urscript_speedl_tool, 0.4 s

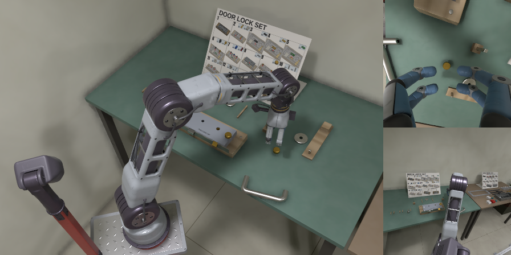R 196 1047 800, -1 100 0, 32 0 95, 35, tips 19 -25 131, 18 25 131, -18 25 130, -18 -25 131. Base. Camera 1143, -8 77 63, 100 10 0

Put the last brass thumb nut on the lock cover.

speedl(in_tool([-0.048, 0.000, 0.110, 0.00, 0.00, -0.73]), a=5)
rq_move(185)
set_thumb([0.000, 0.000, 0.000])
set_index([0.000, 0.000, 0.000])
set_middle([0.000, 0.000, 0.000])
set_ring([0.000, 0.000, 0.000])
set_base([0.000, 0.000, 0.000])
